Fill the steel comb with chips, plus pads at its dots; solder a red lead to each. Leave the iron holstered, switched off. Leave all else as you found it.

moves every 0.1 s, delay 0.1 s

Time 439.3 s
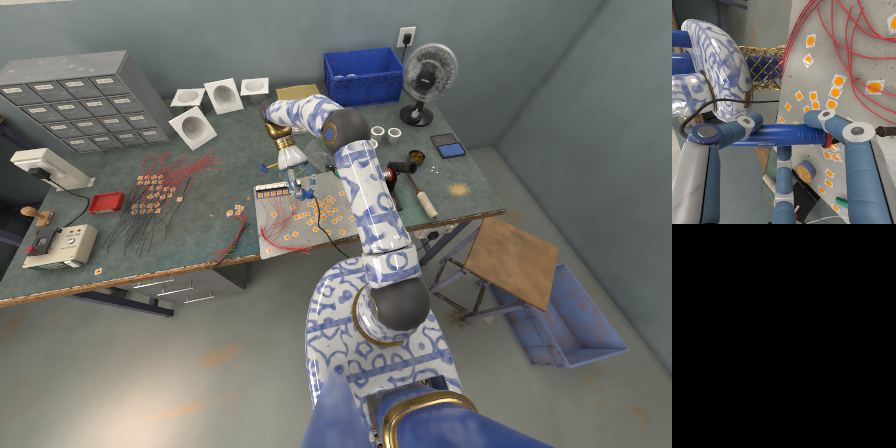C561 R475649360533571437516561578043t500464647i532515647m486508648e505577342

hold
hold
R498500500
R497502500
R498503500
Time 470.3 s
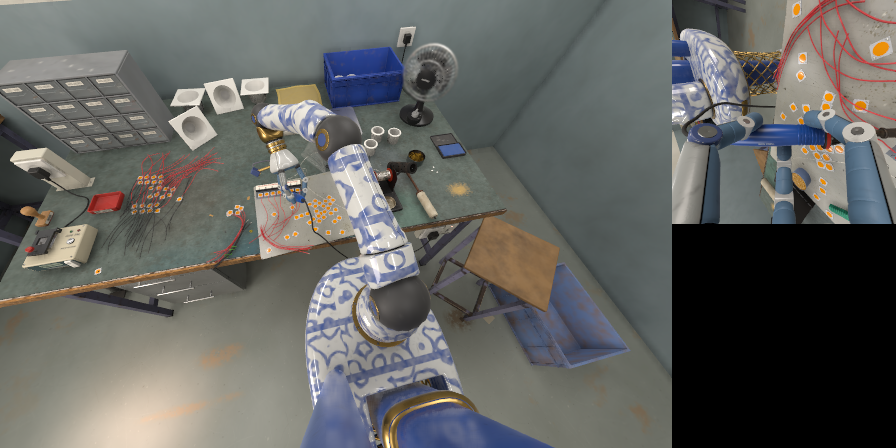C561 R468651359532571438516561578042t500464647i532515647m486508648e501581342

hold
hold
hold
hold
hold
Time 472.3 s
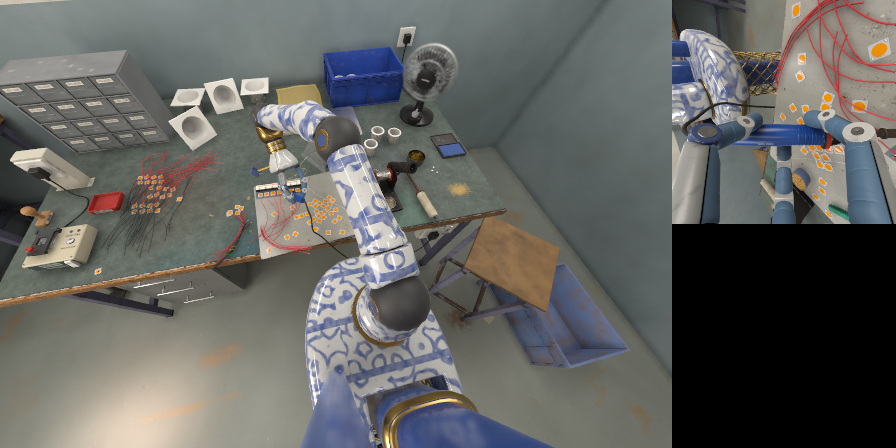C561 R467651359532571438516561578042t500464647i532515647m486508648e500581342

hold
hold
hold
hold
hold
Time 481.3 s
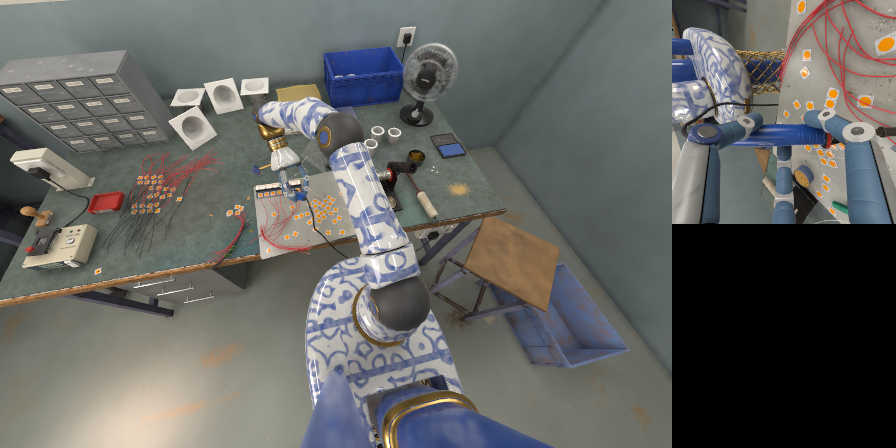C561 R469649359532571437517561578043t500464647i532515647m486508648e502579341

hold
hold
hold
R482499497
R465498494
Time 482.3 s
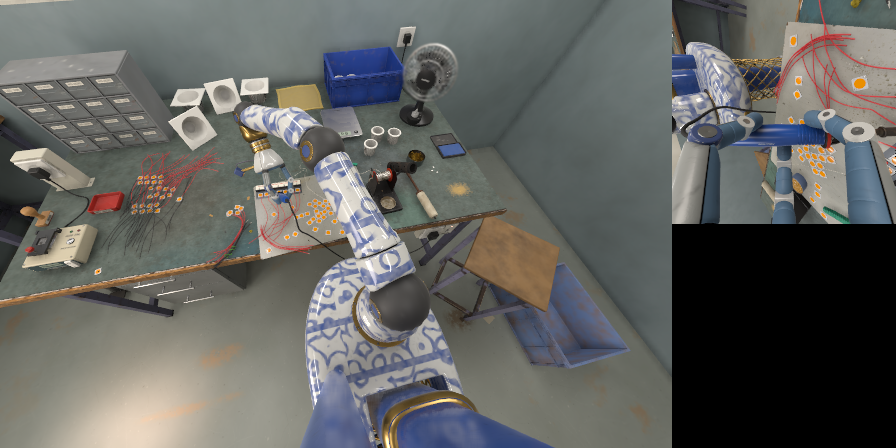C561 R456649357533571438517561578043t500464647i532515647m486508648e491586340

R487503496499500499500e473505484
R489500498500500500500e472501482
Re485498488
R499498501501500501500
R501500501
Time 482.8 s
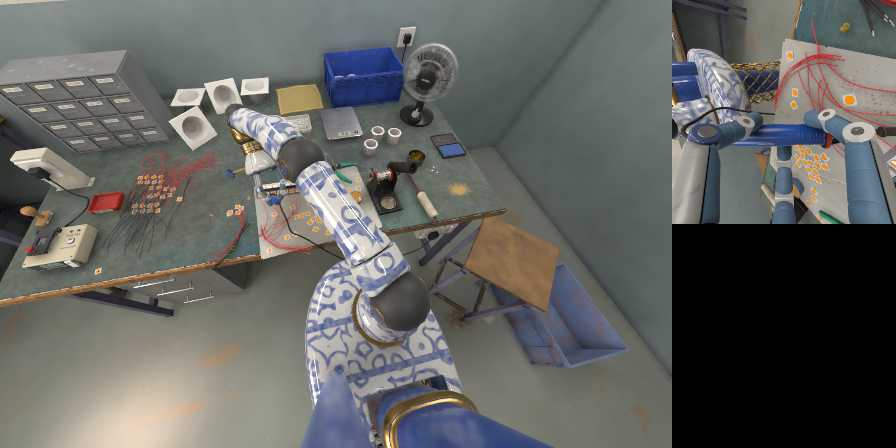C561 R450649355532571437517561578043t500464647i532515647m486508648e482588334

hold
hold
hold
hold
R500497500
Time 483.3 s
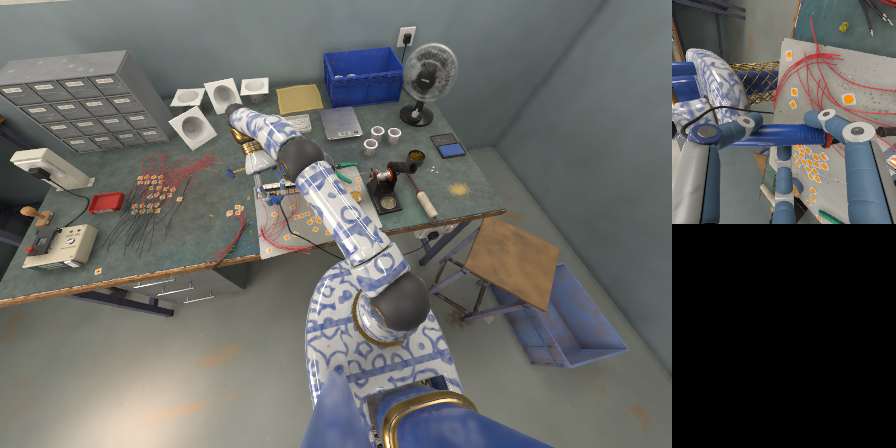C561 R450649356532571438516560578043t500464647i532515647m486508648e481588334

R501496501
R510499502e502492499
R518502503
R515502502500500499500
R506503501
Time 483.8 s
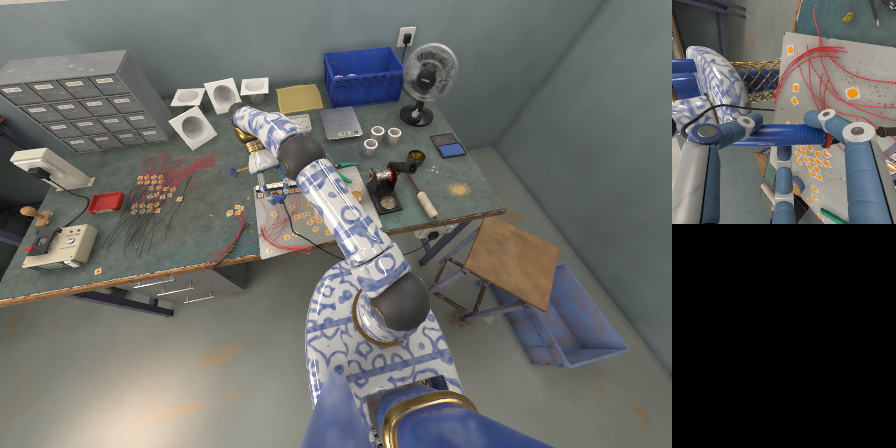C561 R454649356532571438516561578043t500464647i532515647m486508648e483585334

hold
hold
hold
hold
hold
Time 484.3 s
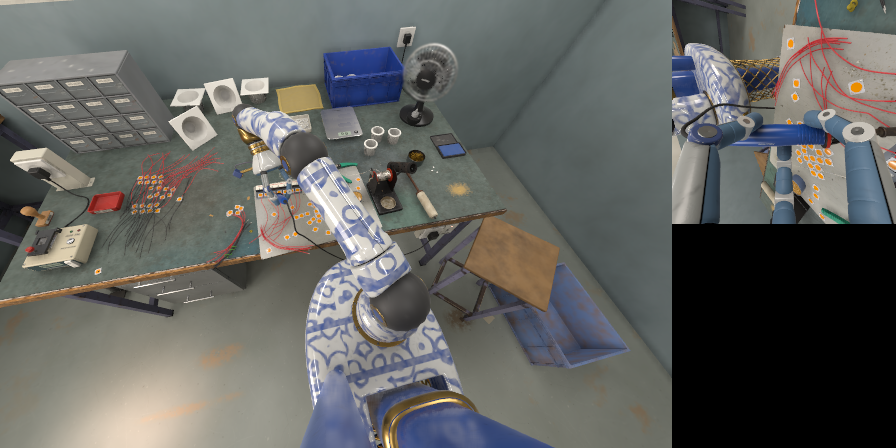C561 R455650356533571438517561578043t500464647i532515647m486508648e483584334

hold
hold
R503489500
R508479500
R523477498
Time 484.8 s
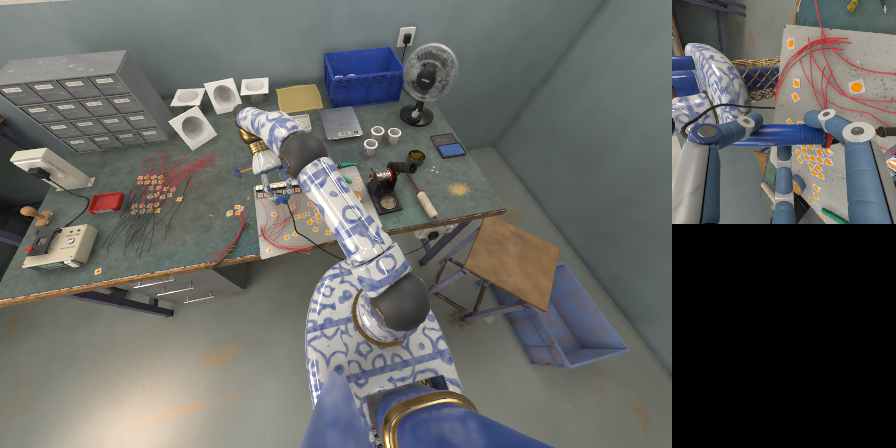C561 R455649356533571438517560578043t500464647i532515647m486508648e483583333

R538481497
R547485496
R550489496
R551492496
R551493497
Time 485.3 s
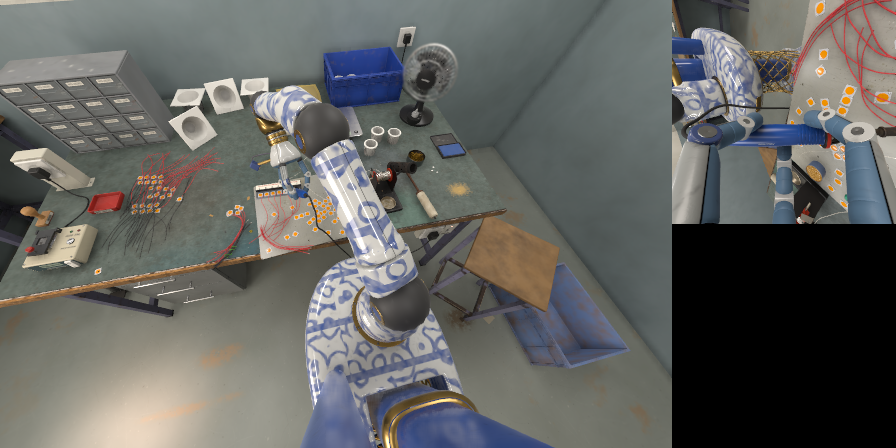C561 R471640355532571438517560578043t500464647i532515647m486508648e495566330

R550494497
R551495496
R551496496
R551496496
R551497496
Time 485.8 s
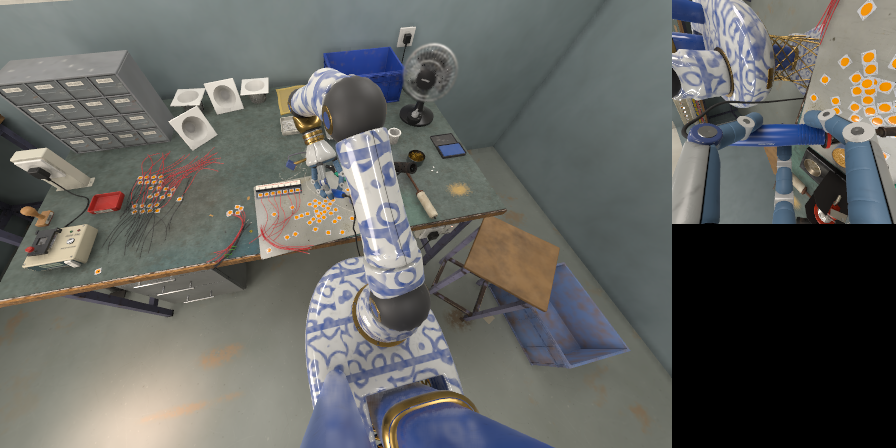C561 R498637353532571438517561578043t500464647i532515647m486508648e507554326

R551499496
R550504496
R548509497
R539511497
R529510498
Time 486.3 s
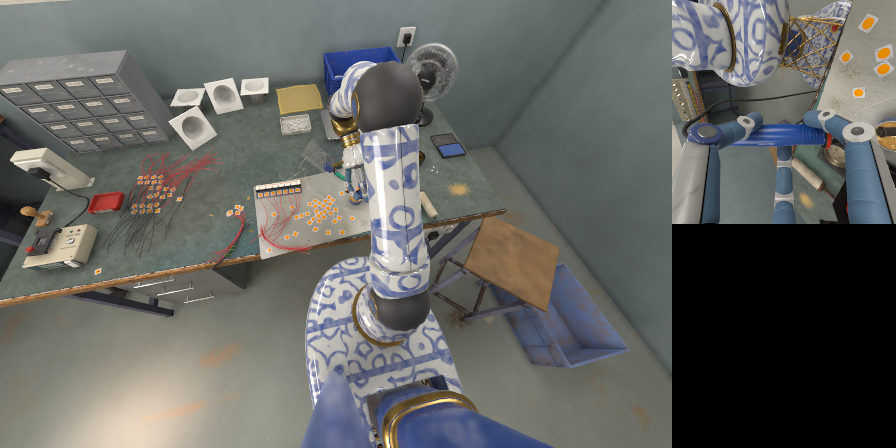C561 R526638350532571438517561578043t500464647i532515647m486508648e517548323

R516506499
hold
hold
hold
hold
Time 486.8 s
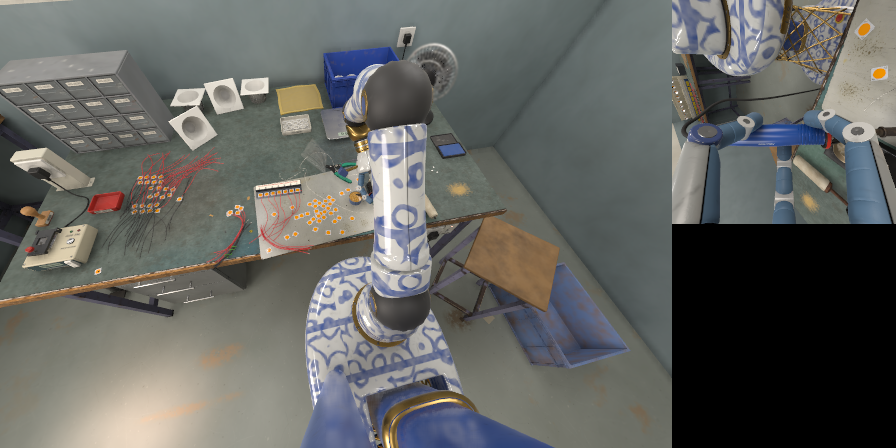C561 R534641350532571438517561578043t500464647i532515647m486508648e520549324

hold
hold
hold
R500505500
R500509500
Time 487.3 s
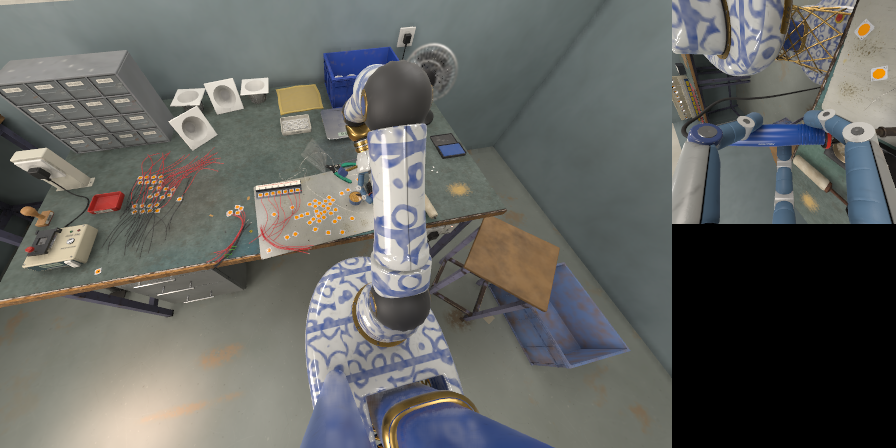C561 R534641350533571438517561578043t500464647i532515647m486508648e520549324

R500508500
R500505500
hold
hold
hold
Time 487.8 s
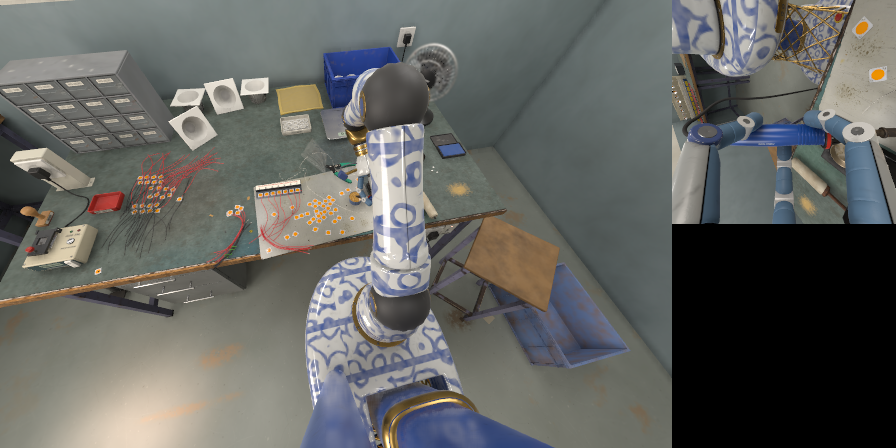C561 R534645350533571438517561578043t500464647i532515647m486508648e520550325

hold
hold
hold
hold
hold
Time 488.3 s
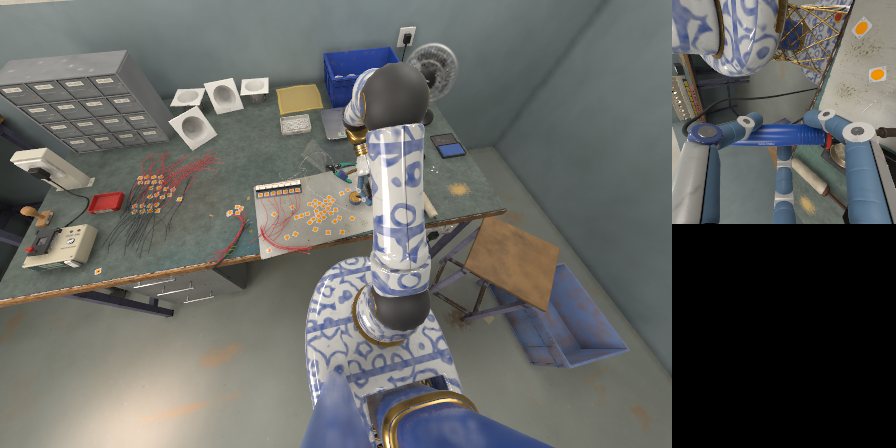C561 R534645350533571438517560578043t500464647i532515647m486508648e520550325

hold
hold
hold
hold
hold
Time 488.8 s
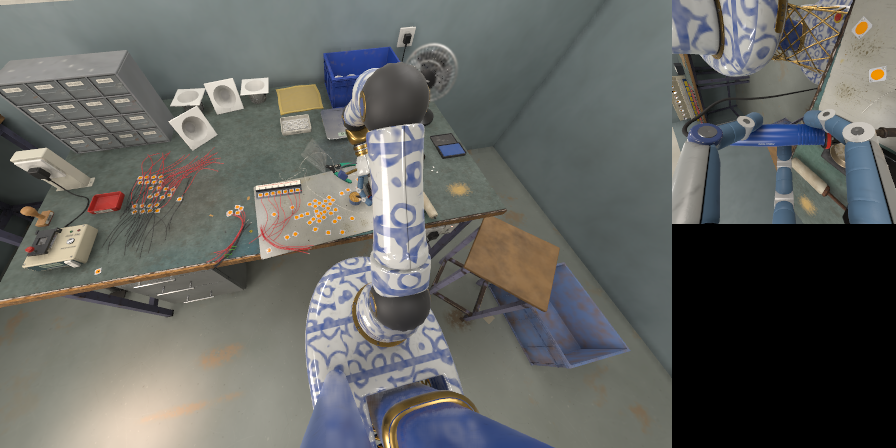C561 R534645350533571438517560578043t500464647i532515647m486508648e520550325

hold
hold
hold
hold
hold
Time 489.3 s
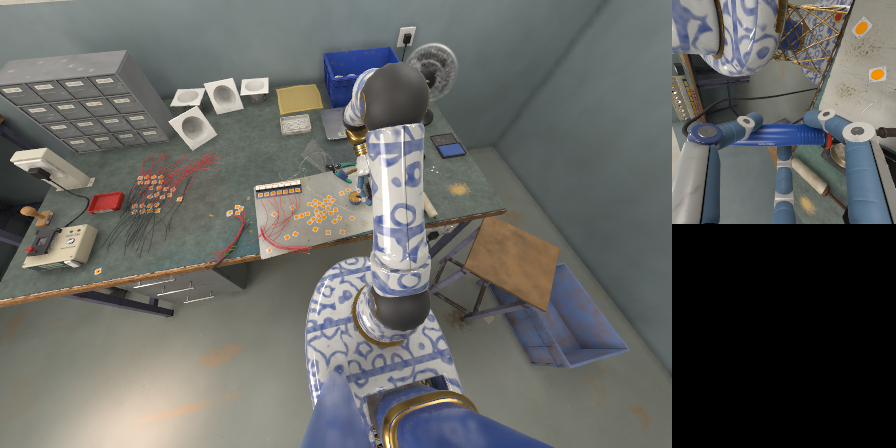C561 R534645350533571438517560578043t500464647i532515647m486508648e520550325

R500494499
R502489497
R507490489
R513496481
R516500476
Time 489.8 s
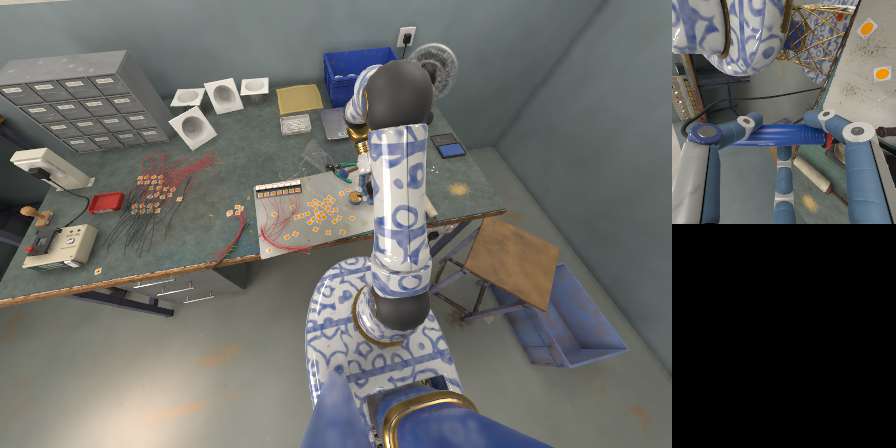C561 R534642349533571438517560578043t500464647i532515647m486508648e520548323

R516503476
R515509478499500500500
R513514481
R508516488
R503515496
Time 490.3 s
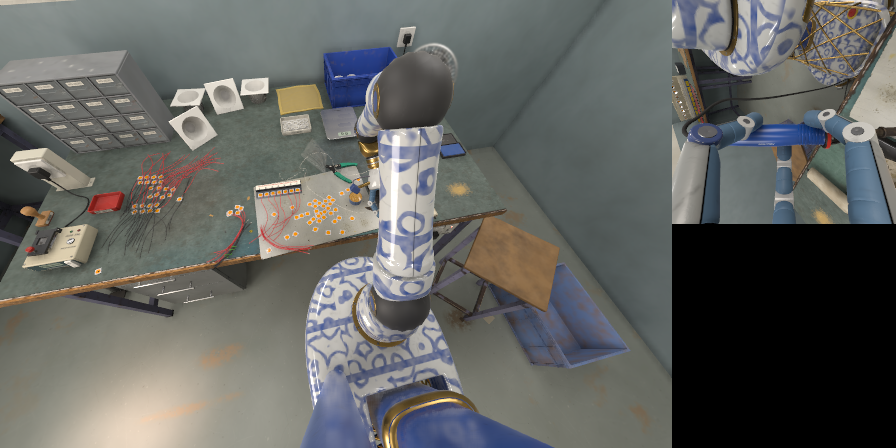C561 R543645336532571437517561577043t500464647i532515647m486508648e523544318

R500509500
hold
hold
hold
hold
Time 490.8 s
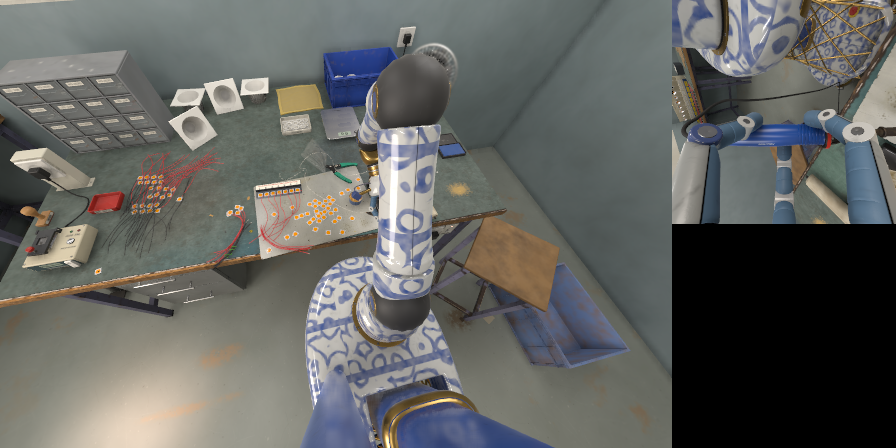C561 R543649335533571437517561577043t500464647i532515647m486508648e523545320

hold
hold
hold
R500502500
R501503501
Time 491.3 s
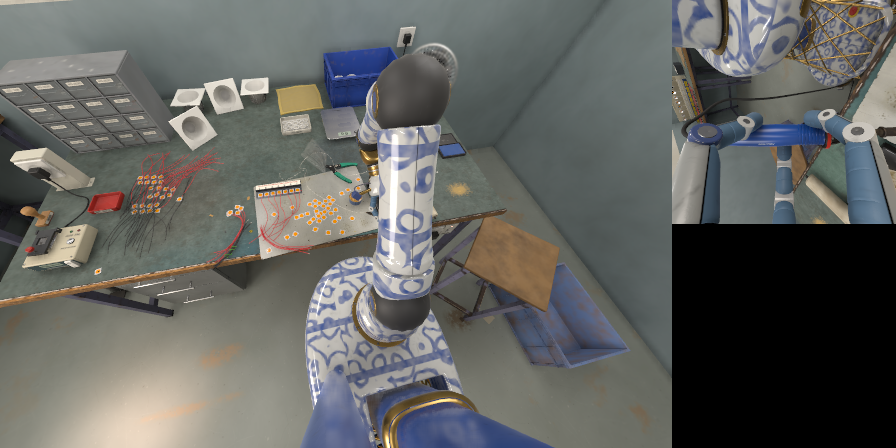C561 R543649335533571437517561577043t500464647i532515647m486508648e523545319

R501503501
R501502500
R501502500
hold
hold
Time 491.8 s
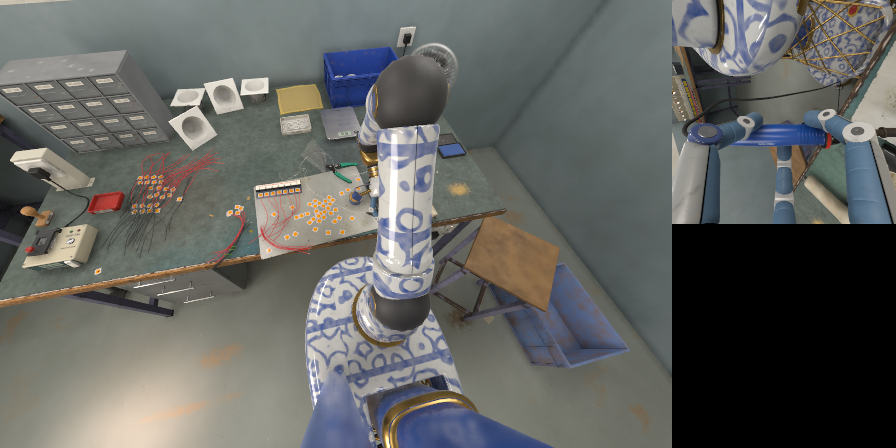C561 R544651335532571437517561578043t500464647i532515647m486508648e523546321

hold
hold
hold
hold
hold
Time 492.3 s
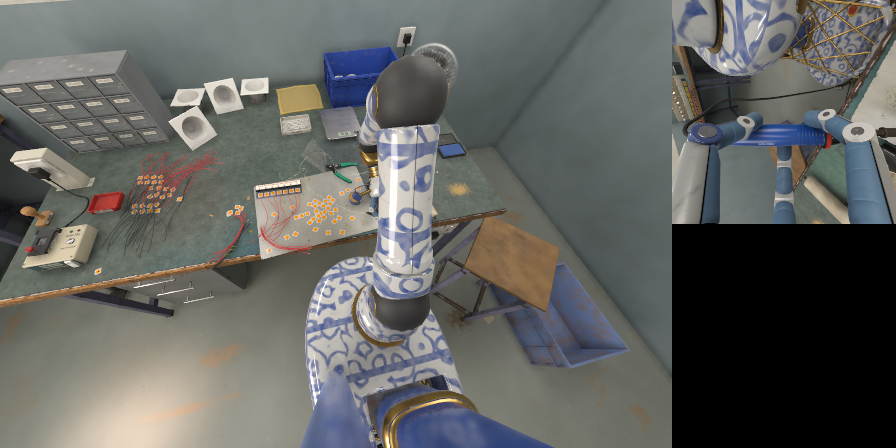C561 R544651335532571437517561578043t500464647i532515647m486508648e523546321

hold
hold
hold
hold
hold
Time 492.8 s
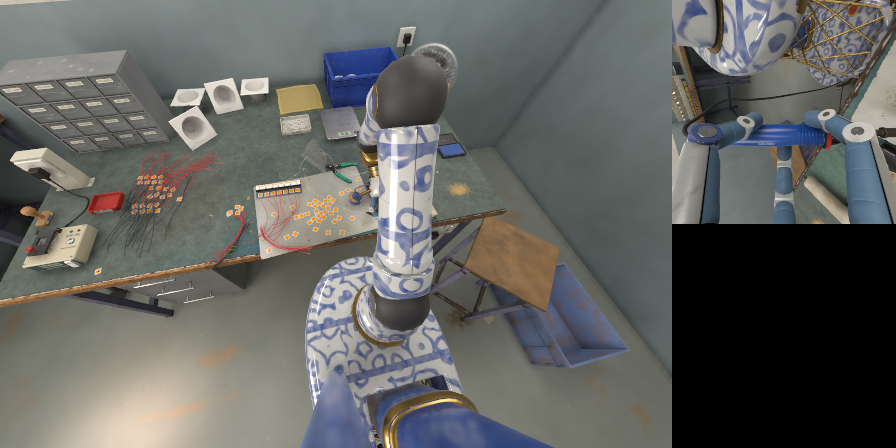C561 R544651335532571437517561578043t500464647i532515647m486508648e523546321

hold
hold
hold
hold
hold
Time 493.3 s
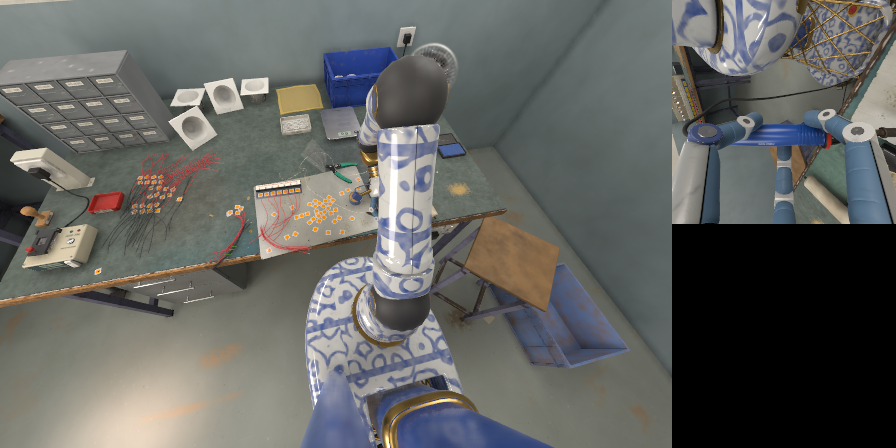C561 R544651335532571437517561578043t500464647i532515647m486508648e523546321

hold
hold
hold
hold
hold
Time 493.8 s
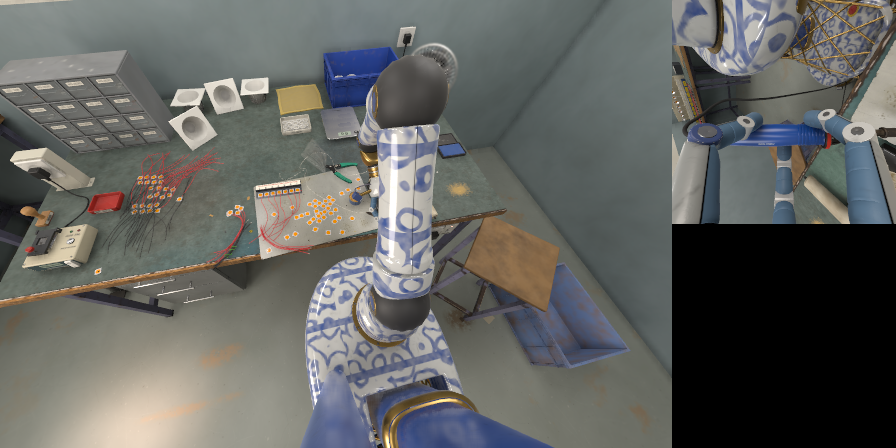C561 R544651335532571437517561578043t500464647i532515647m486508648e523546321

hold
hold
hold
hold
R495491502
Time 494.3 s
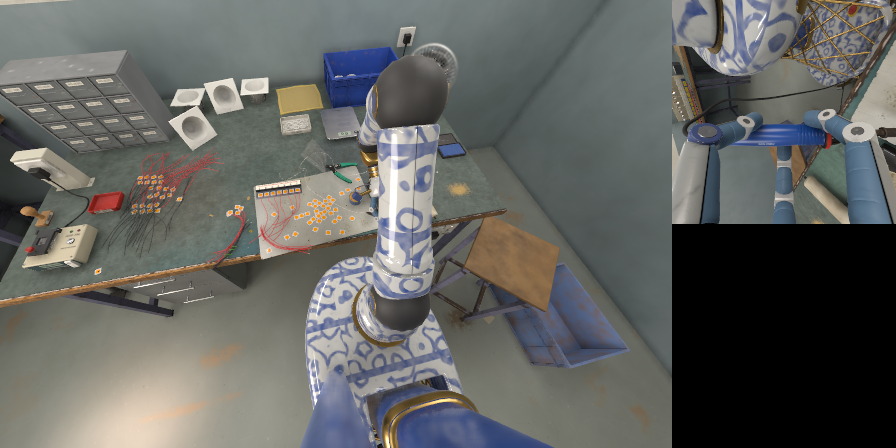C561 R544651335532571437517561578043t500464647i532515647m486508648e523546321

R488484504
R474485509
R462490515
R455493518
R454496518
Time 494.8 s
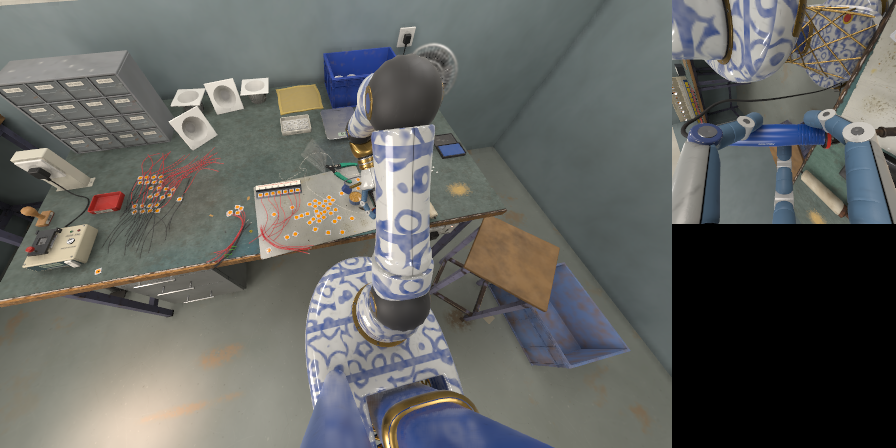C561 R534645339533571438517561578043t500464647i532515647m486508648e520545320

R454498517
R454499517
R454500517
R454501517
R454503518
